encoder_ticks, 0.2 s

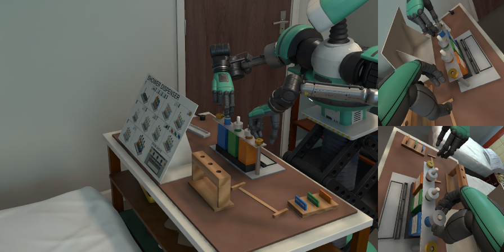R joints 54 51 -34 121 84 -82 -9, 430 -114 999, -1 2 -100, 42 91 1, 25, tips 15 27 124, 23 68 126, 6 67 125, -10 43 56, -22 42 51. L joints 112 63 -100 111 119 -60 -38, 449 137 1001, -1 0 -100, -18 98 0, 42, tips 15 -18 124, 24 -75 125, 7 -75 125, -10 -40 66, -22 -39 59. Torso joints 238. Base. Camera 1270 1227 1627, -42 -82 -40, -89 46 -1
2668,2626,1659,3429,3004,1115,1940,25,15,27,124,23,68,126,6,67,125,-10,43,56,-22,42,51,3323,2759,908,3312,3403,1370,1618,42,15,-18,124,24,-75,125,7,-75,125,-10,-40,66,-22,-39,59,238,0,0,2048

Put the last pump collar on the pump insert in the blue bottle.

2656,2628,1656,3430,2998,1124,1935,10,18,54,114,22,53,121,6,54,120,-10,43,56,-21,41,52,3323,2759,908,3312,3403,1370,1619,42,15,-18,124,24,-75,125,7,-75,125,-10,-40,65,-21,-39,59,238,0,0,2048
